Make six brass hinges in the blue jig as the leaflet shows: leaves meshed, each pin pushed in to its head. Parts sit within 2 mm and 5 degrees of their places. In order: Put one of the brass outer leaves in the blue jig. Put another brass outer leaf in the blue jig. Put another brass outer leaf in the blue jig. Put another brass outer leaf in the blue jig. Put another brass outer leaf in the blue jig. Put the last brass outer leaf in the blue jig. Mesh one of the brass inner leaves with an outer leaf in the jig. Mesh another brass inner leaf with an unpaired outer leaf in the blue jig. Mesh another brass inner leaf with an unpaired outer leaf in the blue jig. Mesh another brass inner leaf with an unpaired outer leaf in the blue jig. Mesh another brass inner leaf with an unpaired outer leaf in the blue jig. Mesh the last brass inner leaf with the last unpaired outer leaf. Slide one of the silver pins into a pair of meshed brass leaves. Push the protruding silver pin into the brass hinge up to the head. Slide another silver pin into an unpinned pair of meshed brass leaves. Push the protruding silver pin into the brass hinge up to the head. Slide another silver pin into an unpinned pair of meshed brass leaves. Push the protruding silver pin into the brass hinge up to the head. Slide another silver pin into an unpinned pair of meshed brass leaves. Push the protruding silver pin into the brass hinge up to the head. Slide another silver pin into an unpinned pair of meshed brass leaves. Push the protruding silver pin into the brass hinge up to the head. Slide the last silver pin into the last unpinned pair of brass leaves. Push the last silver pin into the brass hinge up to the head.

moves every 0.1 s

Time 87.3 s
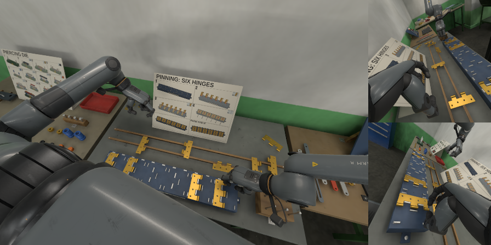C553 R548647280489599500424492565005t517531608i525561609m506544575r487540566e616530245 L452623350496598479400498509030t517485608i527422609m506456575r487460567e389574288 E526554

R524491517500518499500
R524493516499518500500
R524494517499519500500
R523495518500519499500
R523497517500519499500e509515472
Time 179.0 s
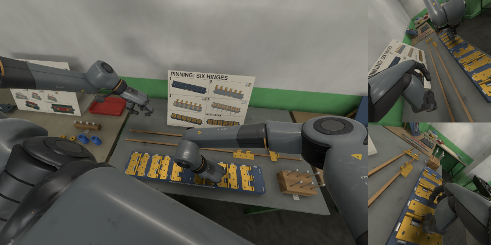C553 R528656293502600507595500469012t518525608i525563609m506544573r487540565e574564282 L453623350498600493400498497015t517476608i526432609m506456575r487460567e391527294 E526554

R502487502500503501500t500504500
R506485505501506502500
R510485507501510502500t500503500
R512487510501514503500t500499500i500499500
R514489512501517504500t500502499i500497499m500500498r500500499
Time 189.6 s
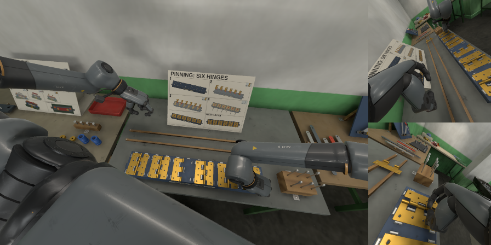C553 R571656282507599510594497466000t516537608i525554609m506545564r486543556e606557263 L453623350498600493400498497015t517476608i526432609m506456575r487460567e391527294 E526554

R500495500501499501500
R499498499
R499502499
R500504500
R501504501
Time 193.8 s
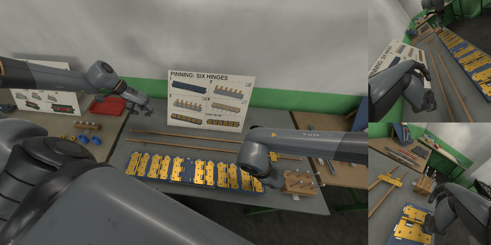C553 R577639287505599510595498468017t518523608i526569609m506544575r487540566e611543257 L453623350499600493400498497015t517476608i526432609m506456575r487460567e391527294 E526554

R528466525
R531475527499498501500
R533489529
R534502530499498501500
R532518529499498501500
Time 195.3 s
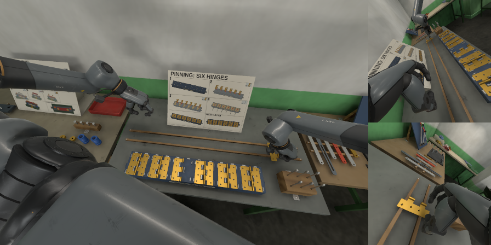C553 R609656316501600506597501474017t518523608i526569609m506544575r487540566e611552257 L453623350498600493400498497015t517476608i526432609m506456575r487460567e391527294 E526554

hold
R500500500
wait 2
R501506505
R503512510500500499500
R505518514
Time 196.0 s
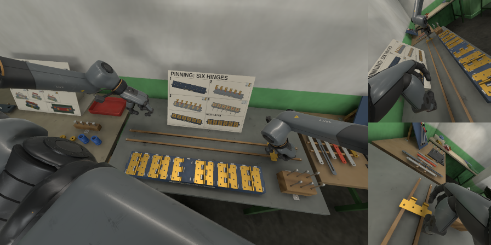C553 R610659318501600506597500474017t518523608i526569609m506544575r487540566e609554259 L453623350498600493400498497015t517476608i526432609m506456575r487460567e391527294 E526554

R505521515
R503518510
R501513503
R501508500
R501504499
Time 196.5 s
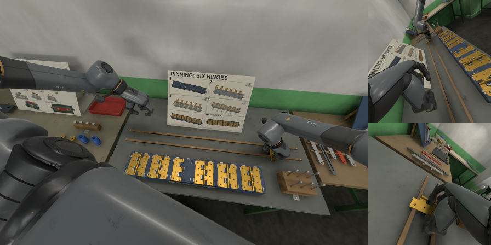C553 R611667322502600506597500474017t518523608i526569609m506544575r487540566e605561262 L453623350498600493400498497015t517476608i526432609m506456575r487460567e391527294 E526554

R500502500
hold
hold
hold
Rt500503500i500497500
Rt500505500i500495500
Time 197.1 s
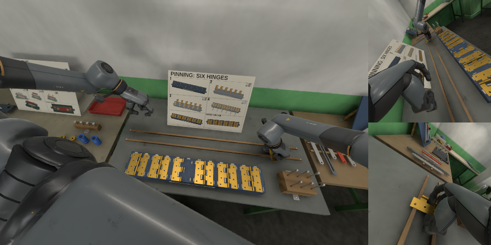C553 R611667322502600506597500474016t518524608i526568609m506544575r487540566e605561262 L453623350498600493400498497015t517476608i526432609m506456575r487460567e391527294 E526554

Ri500495500
Ri500495500
Rt500499499i500499499
Rt500501499i500497498m500500499r500500499
Rt500502499m500500497r500500497
Rt501504499i500497499
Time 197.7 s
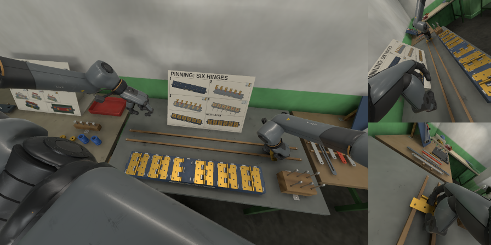C553 R611667322502600507597500474011t517526607i525563608m506544574r487540566e605561262 L453623350498600493400498497015t517476608i526432609m506456575r487460567e391527294 E526554

Ri500496499m500500497r500500497
Rt500503499m500500497r500500497
Rm500500497r500501498
Rm500500497r500501498
R500498499
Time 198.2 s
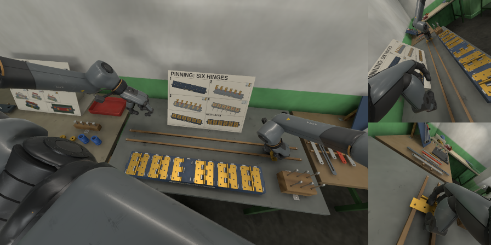C553 R611667322502600507597500474009t517528607i525563608m506544569r487541561e605561262 L453623350499600493400498497015t517476608i526432609m506456575r487460567e391527294 E526554

R500495499
R498488499500502500500
R495482499500504500500
R490477498500508500500
R484476496500513500500
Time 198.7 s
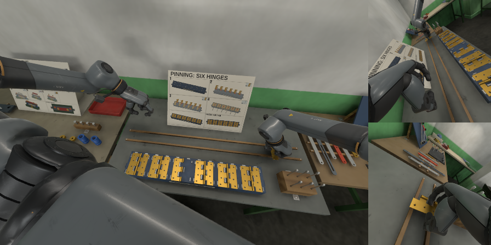C553 R609660321502600507595500468009t517528607i525563609m506544568r487541560e606557262 L452623350498600493400498497015t517476608i526432609m506456575r487460567e391527294 E526554

R480477495500517500500
R479479495500518500500
R478481495499519500500
R477483495499519500500
R477486495500519500500
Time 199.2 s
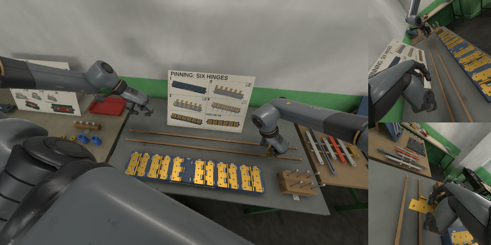C553 R599650319504600506581500441009t517528607i525563609m506544568r487541560e605554264 L453623350498600493400498497015t517476608i526432609m506456575r487460567e391527294 E526554

R478488494500519500500
R478490494499519500500
R478492495499519500500
R478495495500519500500
R478497495500519501500
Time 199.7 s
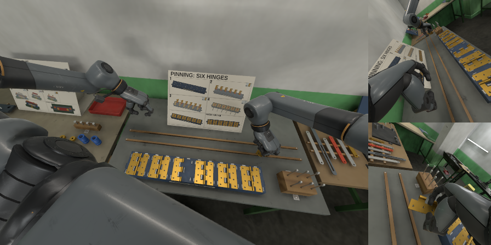C553 R586644316506600504552500415009t517528607i525563609m506544568r487541560e601557267 L453623350498600493400498497015t517476608i526432609m506456575r487460567e391527294 E526554

R479498494500519501500
R479499494500519500500
R478500495500519500500
R478500495500519500500
R478500495500519500500
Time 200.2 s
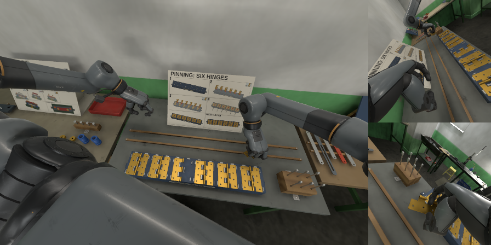C553 R575644313507600502523500403009t517528607i525563609m506544568r487541560e599562268 L453623350498600493400498497015t517476608i526432609m506456575r487460567e391527294 E526554

R478500494500519500500
R478500494500519501500
R478499495500519501500
R479500495500519501500
R478500495500519500500
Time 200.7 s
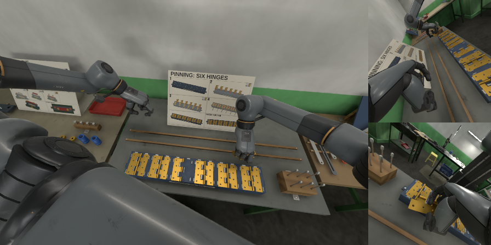C553 R562644310507600499483501401009t517528607i525563609m506544568r487541560e598566267 L452623350498600493400498497015t517476608i526432609m506456575r487460567e391527294 E526554

R478500494500519500500
R478499494500519501500
R479500494500519501500
R478500495500519500500
R478500494500519500500
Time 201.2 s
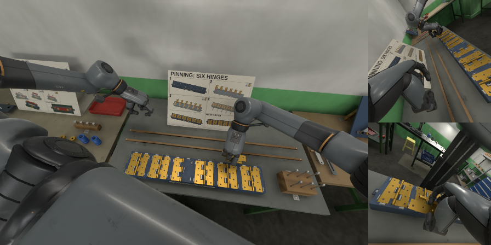C553 R550644308507600497450501414009t517528607i525563609m506544568r487541560e599571264 L452623350498600493400498497015t517476608i526432609m506456575r487460567e391527294 E526554

R478499494500519501500
R479499495500519501500
R479500495500519500500
R478500494500519500500
R478500494500519501500
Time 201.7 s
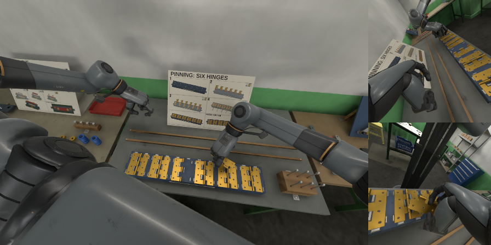C553 R538644305505600495423501437009t517528607i525563609m506544568r487541560e602574260 L453623350498600493400498497015t517476608i526432609m506456575r487460567e391527294 E526554

R479500494500519501500
R479502494500519500500
R478502494500519500500
R478503494500519501500e505503492
R478504495500519501500
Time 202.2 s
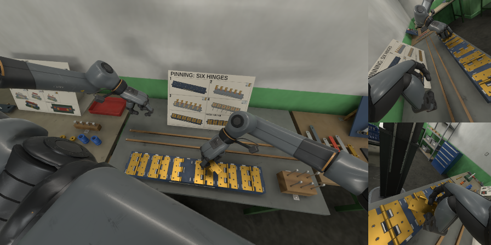C553 R526645302503600493405501468009t517528607i525563609m506544568r487541560e604577256 L453623350498600493400498497015t517476608i526432609m506456575r487460567e391527294 E526554

R478506494500519500500
R478507494500519500500
R479508494501519501500
R479509494501519501500
R479510494500519500500
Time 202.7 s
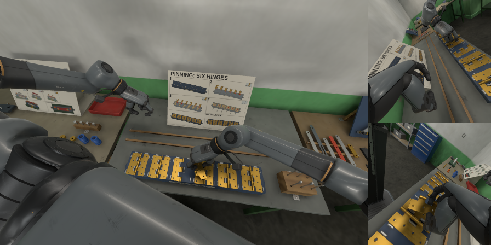C553 R515649299500600493400500503009t517528607i525563609m506544568r487541560e605579253 L453623350498600493400498497015t517476608i526432609m506456575r487460567e391527294 E526554

R480510495500518500500
R483509496500515501500
R488506497500510501500
R493504497500506500500
R497502498
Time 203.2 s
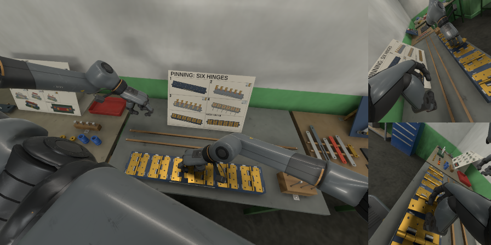C553 R507653297498600493404500527009t517528607i525563609m506544568r487541560e603581254 L453623350498600493400498497015t517476608i526432609m506456575r487460567e391527294 E526554

hold
hold
hold
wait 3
R499500501500502500500
R497501502500504499500
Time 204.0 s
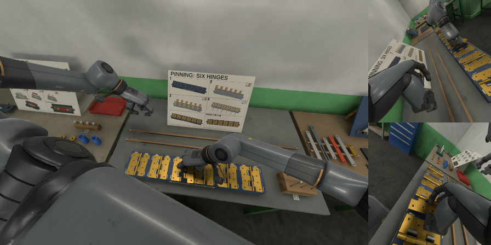C553 R506653297498600493404500529009t517528607i525563609m506544568r487541560e603581254 L453623350498600493400498497015t517476608i526432609m506456575r487460567e391527294 E526554

R495503504500505499500
R494503504499506499500
R495503504499505499500
R496502503500504499500
R498501501500502499500
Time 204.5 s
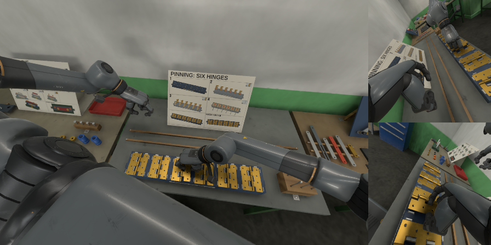C553 R504655299499600492407503537009t517528607i525563609m506544568r487541560e601581257 L453623350498600493400498497015t517476608i526432609m506456575r487460567e391527294 E526554

hold
hold
R500499500
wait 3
R500501500
Rt502502499
R500502500
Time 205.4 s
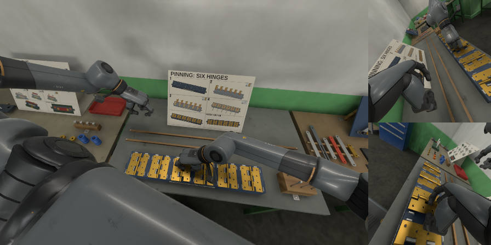C553 R504655299500600492407503537009t517528607i525563609m506544568r487541560e600581257 L453623350498600493400498497015t517476608i526432609m506456575r487460567e391527294 E526554

R500503500
R500503500
R500503500
hold
hold
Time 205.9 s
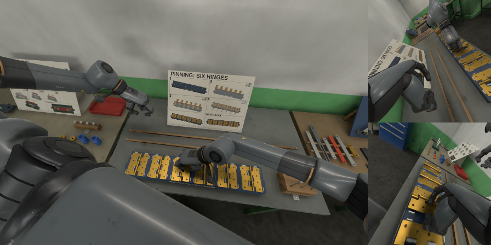C553 R503656299500600492407503537009t518528608i525563608m506544568r487541560e600582257 L453623350498600493400498497015t517476608i526432609m506456575r487460567e391527294 E526554

R500499499500500499500
R500498500500499499500
R500500500501498499500
R500501501501498499500
R500502500501498499500
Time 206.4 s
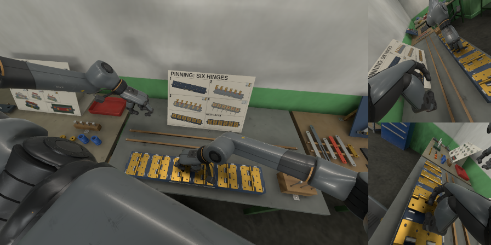C553 R504656299501600493406504535009t518528608i525563609m506544568r487541560e600581258 L453623350498600493400498497015t517476608i526432609m506456575r487460567e391527294 E526554

R500503500
hold
hold
R500500500500500500500
hold
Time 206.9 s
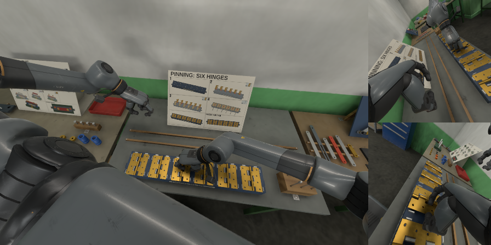C553 R503656299501600493406504534009t518527608i525563608m506544568r487541560e600581258 L453623350498600493400498497015t517476608i526432609m506456575r487460567e391527294 E526554

hold
hold
R500500500
Rt500503498i500497500
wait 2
Rt500502499i500498499
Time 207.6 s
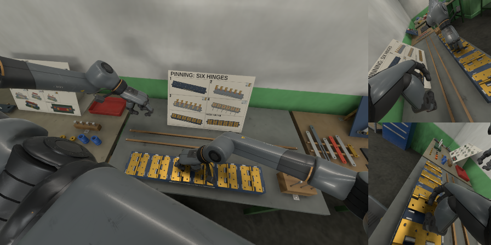C553 R503656299501600493406504534009t518528608i525563609m506544568r487541560e600581258 L453623350498600493400498497015t517476608i526432609m506456575r487460567e391527294 E526554

Rt500501500i500499500
Rt500499500i500501500
Rt500498500i500502500
Rt500497500i500503500
Rt500497500i500504500
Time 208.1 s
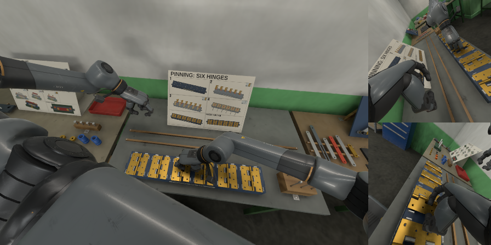C553 R503656299501600493406504534012t518526608i525563609m506544568r487541560e600581258 L453623350498600493400498497015t517476608i526432609m506456575r487460567e391527294 E526554

Ri500504500
Ri500504501
hold
Ri500503501
Ri500503501
Ri500503501
Ri500503501
hold
R500499500
R501497499
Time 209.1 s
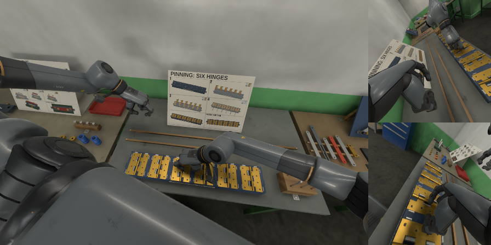C553 R503656299501600493406504534016t518524608i526568608m506544568r487541560e600581258 L452623350498600493400498497015t517476608i526432609m506456575r487460567e391527294 E526554

R504489497i500502501
R510481495m500500502r500500502
R520475490t500501500i500499500m500500505r500499504
R530473485m500500505r500499505
R538473482m500500504
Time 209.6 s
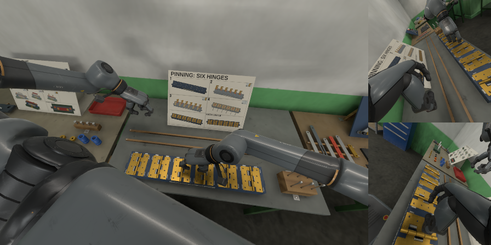C553 R512646295501600494406504534015t518524608i526569609m506544572r487540564e608574252 L453623350499600493400498497015t517476608i526432609m506456575r487460567e391527294 E526554

R544476479m500500503r500500502
R547480477r500500501
R546483477r500500501e524472455
R542487479e518474457
R536490483
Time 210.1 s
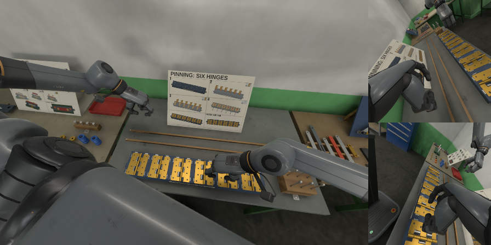C553 R535635284501600494406503534015t518525608i526568609m506544575r487540566e622561229 L452623350499600493400498497015t517476608i526432609m506456575r487460567e391528294 E526554

R526493488
R515496493
R506498497
hold
R500500500
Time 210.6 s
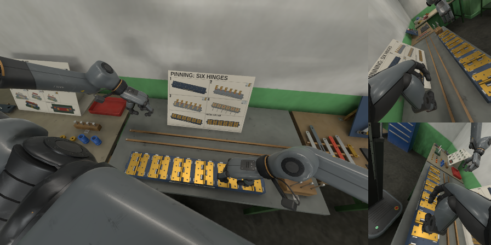C553 R543633280502600493406504534015t518525608i526568609m506544575r487540566e624557220 L453623350498600493400498497015t517476608i526432609m506456575r487460567e391528294 E526554

hold
B500500501
B500500510
B500500525
L499500500 B500500543
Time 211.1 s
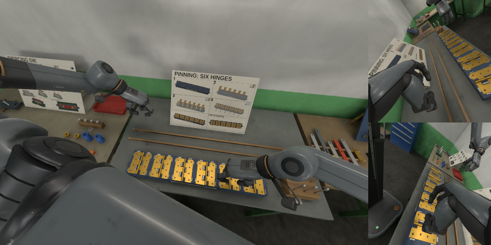C553 R542633280501600493406504534015t518525608i526568609m506544575r487540566e624557220 L452623350498600493400498497015t517476608i526432609m506456575r487460567e391528294 E526554

R498500501 L497500500 B500500557
B500500566
L498500499 B500500570
L500500499500499500500 B500500571
B500500567
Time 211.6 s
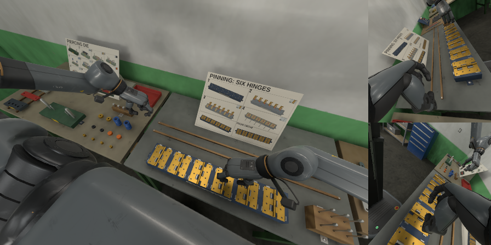C553 R543633280502600493406504534015t518525608i526568609m506544575r487540566e624557217 L452623350499600493400498497015t517476608i526432609m506456575r487460567e393527296 E526554

B500500559
B500500546
B500500531
B500500514
R502500499 L503499500 B493500502
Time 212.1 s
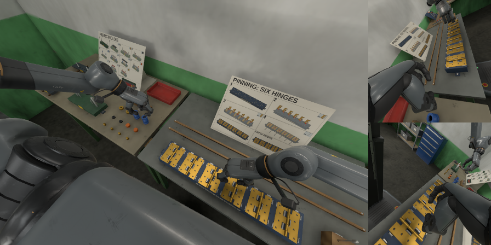C553 R543633280502600493406504534015t518525608i526568609m506544575r487540566e625557220 L452623350499600493400499496015t517476608i526432609m506456575r487460567e392527293 E526554

B480500498
L500499498501501500500 B465500499
B453500500
B446500500
B445500500
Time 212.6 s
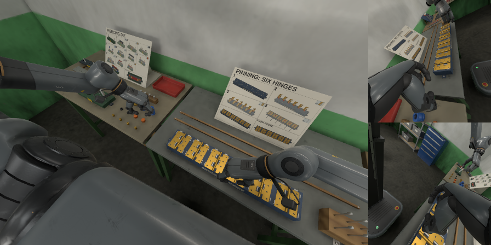C553 R543633280502600493406504534015t518525608i526568609m506544575r487540566e626557224 L453623350499600494400498497015t517476608i526432609m506456575r487460567e393527297 E526554

B451500500
B463500500
B478500500
hold
hold
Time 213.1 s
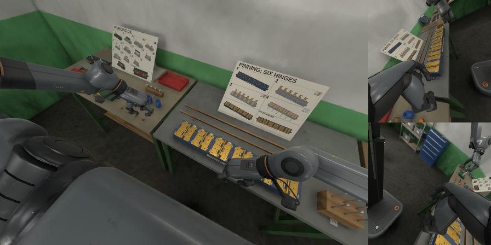C553 R543633280502600494406504534015t518525608i526568609m506544575r487540566e624557221 L453623350499600494400499497015t517476608i526432609m506456575r487460567e392527294 E526554

hold
hold
hold
hold
hold
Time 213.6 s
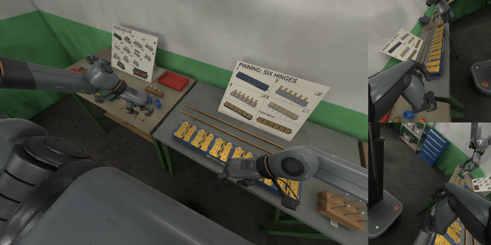C553 R543633280502600493406504534015t518525608i526568609m506544575r487540566e624557221 L453623350499600494400498497015t517476608i526432609m506456575r487460567e391527294 E526554

hold
hold
hold
E493500
E471500
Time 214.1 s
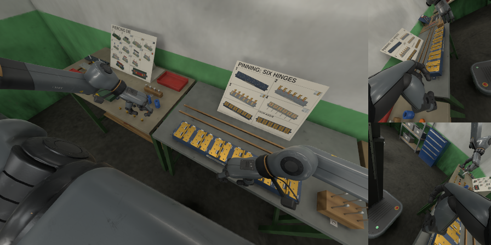C553 R542633281502600493406504533015t518525608i526568609m506544575r487540566e624557222 L451623349499600494400498496015t517476608i526432609m506456575r487460567e390527292 E525554

E444500
E425500
E429500
E452500
hold
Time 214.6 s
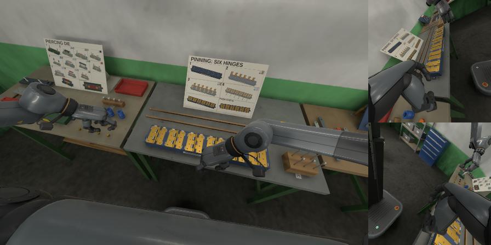C553 R524633292504600494400504502015t518525608i526568609m506544575r487540566e620557262 L416623328501600494406498465015t517476608i526432609m506456575r487460567e376527255 E507554

hold
hold
hold
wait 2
R500498500t500503500i500496500 L500501500501500499500
R500496500t500501499i500498499 L500503501502499497500
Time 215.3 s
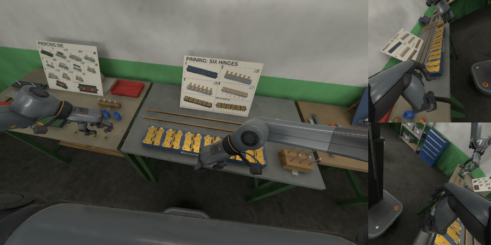C553 R523633292504600494400504500014t518525608i526567609m506544575r487540566e620557264 L414623327501600494407499463015t517476608i526432609m506456575r487460567e376527253 E506554

R500494500t500504499i500496499m500500498r500500499 L501507503503498493500
R500493500t500503500i500497500m500499500r500500501 L501511504505498490500
R500494500t499500500i500498500r500500499 L501514505506497488500
R500495500t499499500m500500501r500500501 L501515506507496487500
Ri500499500 L501516506508496486500
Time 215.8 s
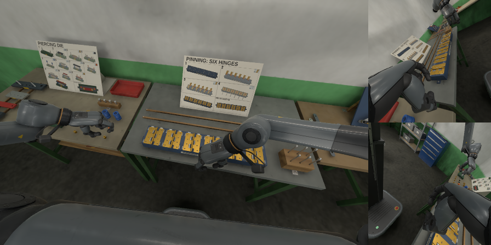C553 R523630292504600494400504500009t517528607i525563609m506543575r487540566e620555263 L415629330520598503411520460015t517476608i526432609m506456575r487460567e375532254 E506554

Rt500502499i500497499m500500499r500500499 L500516506509497487500
Rt500500501i500500501m500501500r500501500 L501517506509497487500
Rt501502500i500498500m500500499r500500499 L502517506509496487500
Rt500501501i500501501m500500501r500500501 L502518506508496487500
Ri500501500 L501518506509496487500
